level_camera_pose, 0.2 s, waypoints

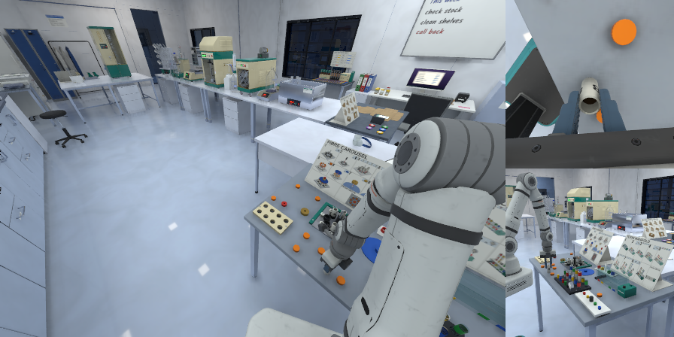R 298 695 293, 0 100 0, 86 0 51, 23. Base. Camera 746, 0 60 80, 100 0 0
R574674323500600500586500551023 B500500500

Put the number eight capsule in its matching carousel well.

R575668326500600500588500548017
